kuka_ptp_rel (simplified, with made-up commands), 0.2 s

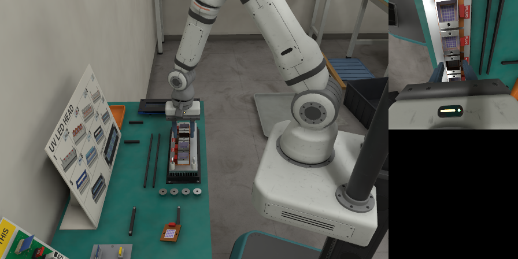R joints 4 31 130 -1 19 65, 455 -29 871, 0 0 -100, 93 37 0, 46. Torso joints 541. Base. Camera 86 811 1600, 29 -74 -61, -93 -36 -1

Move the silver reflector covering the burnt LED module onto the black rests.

GRIP(41.9)
